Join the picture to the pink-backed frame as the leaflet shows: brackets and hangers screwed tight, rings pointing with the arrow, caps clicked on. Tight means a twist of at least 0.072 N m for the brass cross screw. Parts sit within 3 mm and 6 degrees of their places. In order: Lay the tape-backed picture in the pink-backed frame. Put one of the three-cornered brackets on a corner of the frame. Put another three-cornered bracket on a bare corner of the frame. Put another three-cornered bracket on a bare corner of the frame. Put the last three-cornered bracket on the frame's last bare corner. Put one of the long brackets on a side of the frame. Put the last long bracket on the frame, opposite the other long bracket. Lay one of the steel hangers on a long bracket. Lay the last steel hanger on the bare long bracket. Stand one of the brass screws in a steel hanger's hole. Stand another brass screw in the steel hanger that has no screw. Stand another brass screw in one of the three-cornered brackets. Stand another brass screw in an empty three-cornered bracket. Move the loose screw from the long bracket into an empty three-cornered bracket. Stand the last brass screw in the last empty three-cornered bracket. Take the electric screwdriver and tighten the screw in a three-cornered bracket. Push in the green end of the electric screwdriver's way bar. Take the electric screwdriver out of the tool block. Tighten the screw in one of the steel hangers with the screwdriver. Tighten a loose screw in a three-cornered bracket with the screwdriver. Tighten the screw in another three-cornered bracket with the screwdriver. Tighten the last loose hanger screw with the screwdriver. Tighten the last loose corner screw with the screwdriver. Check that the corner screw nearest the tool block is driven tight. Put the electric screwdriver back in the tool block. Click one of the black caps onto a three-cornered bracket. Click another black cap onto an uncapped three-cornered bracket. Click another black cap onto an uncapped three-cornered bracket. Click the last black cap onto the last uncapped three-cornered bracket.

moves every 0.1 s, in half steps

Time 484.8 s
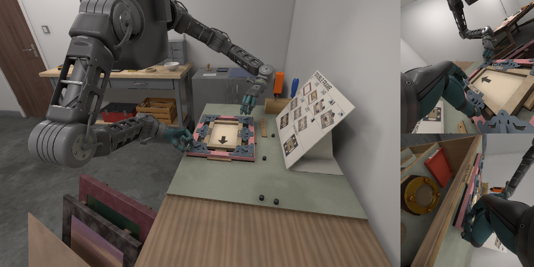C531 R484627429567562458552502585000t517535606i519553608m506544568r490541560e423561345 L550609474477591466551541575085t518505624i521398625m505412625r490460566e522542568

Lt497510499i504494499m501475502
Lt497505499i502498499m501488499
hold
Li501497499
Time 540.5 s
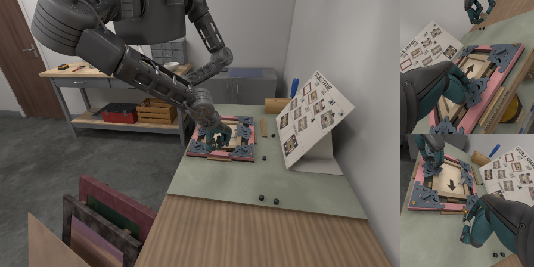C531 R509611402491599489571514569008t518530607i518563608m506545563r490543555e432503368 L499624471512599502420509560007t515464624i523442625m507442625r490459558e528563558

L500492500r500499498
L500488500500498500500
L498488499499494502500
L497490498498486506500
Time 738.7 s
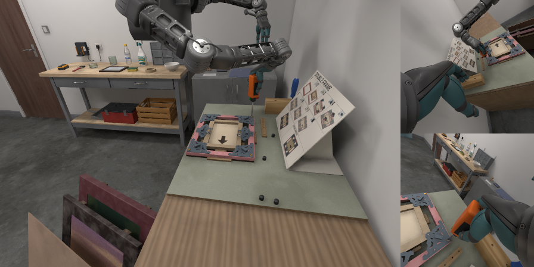C531 R563590499491600499464498593036t516520625i523571625m505571625r490544556e498537447 L587549582500600499488501599080t514500625i523406626m506406625r490460566e522482665

R502496501
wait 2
R502494501500502500500
R502494501500506500500t495534488
hold
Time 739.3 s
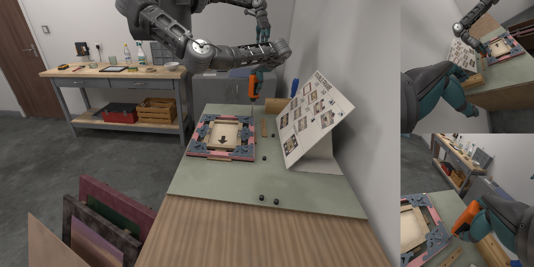C531 R563590499491600499467498594036t515520624i524571625m505571625r490544556e497538446 L587549582500600499488501599080t514500625i523406626m506406625r490460566e522482665

hold
hold
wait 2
R503494499500504500500
R503494499500506500500
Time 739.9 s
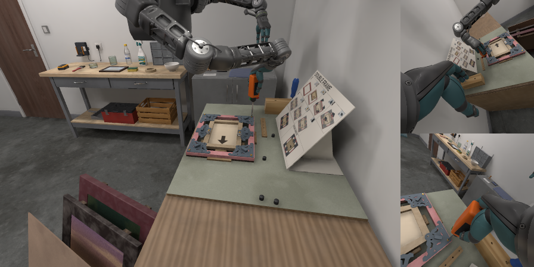C531 R563590499491600499469498595036t514520624i524571625m506571625r490544556e497538446 L587549582500600499488501599080t514500625i523406626m506406625r490460566e522482665

R503494499500504500500
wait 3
R500496500
Rt500534489m500483494
hold
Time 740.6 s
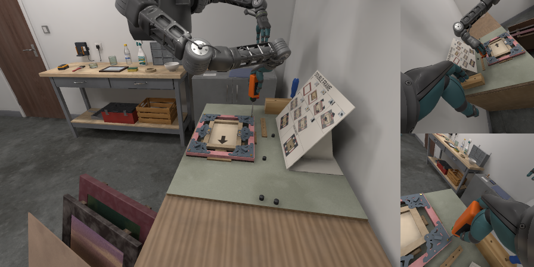C531 R563590499491600500471498596036t513520624i524571625m506572626r490544556e496538446 L587549582500600499488501599080t514500625i523406626m506406625r490460566e522482665

hold
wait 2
R501496498500504500500
R501496498500508500500
Rt501534489
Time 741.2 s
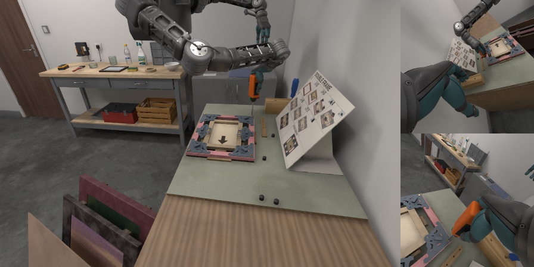C531 R563590499491600500475498597036t512520624i524570625m506572626r490544556e495539445 L587549582500600499488501599080t514500625i523406626m506406625r490460566e522482665

hold
Rt503534489
hold
hold
Rt504535489
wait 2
R502496501
R503498499t505535488
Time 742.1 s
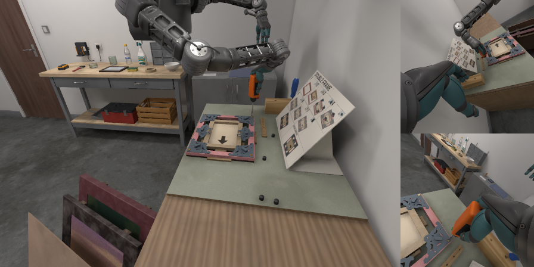C531 R563590499491600500474498597036t512520624i524570625m506572626r490544556e495539445 L587549582500600499488501599080t514500625i523406626m506406625r490460566e522482665

R501500498
R499502497
R498502499500504500500
R500500500500508500500
